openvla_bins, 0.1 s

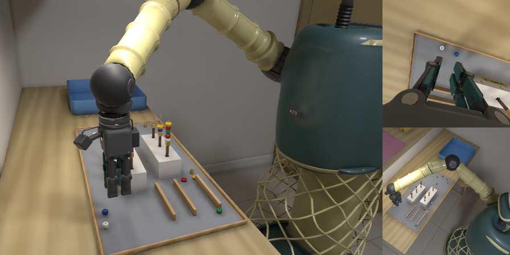R -168 128 699, -5 92 39, -40 -38 83, 29. Camera 499, 6 -92 -38

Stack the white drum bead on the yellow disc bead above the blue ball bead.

126 137 126 128 128 128 66
